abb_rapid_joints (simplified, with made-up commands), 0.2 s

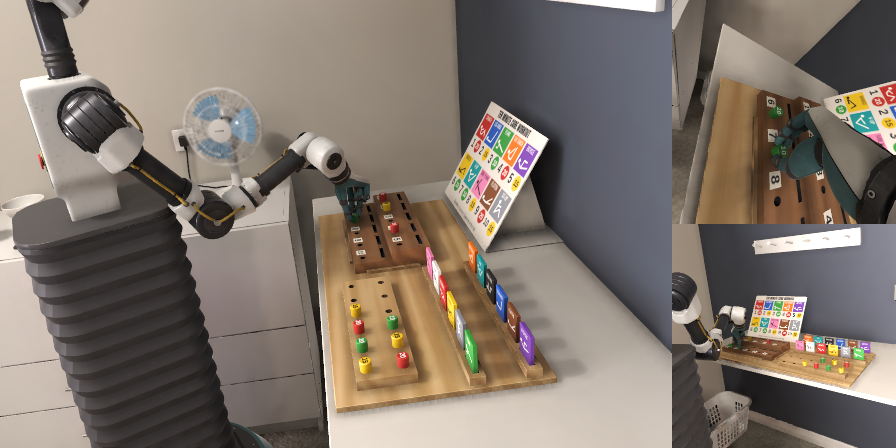R joints 30 -7 84 10 -81 -34, 583 -141 963, 4 -8 -100, 81 58 -2, 14, tips 15 31 124, 24 58 125, 7 61 126, -10 42 56, -22 41 51. Torso joints 457. Base. Camera -94 -1455 1574, 39 83 -39, 87 -47 -12
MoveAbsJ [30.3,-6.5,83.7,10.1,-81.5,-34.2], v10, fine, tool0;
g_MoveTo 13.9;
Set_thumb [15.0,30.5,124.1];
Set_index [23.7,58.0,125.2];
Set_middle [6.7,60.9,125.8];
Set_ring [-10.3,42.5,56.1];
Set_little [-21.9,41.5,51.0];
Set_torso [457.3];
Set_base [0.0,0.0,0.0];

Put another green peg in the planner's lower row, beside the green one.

MoveAbsJ [30.2,-6.5,83.4,10.1,-80.9,-34.3], v20, fine, tool0;
g_MoveTo 15.7;
Set_thumb [15.0,28.5,124.2];
Set_index [23.7,60.0,125.2];
Set_middle [6.7,62.8,125.8];
Set_ring [-10.4,42.7,55.8];
Set_little [-21.5,41.5,51.0];
Set_base [0.2,0.0,0.0];
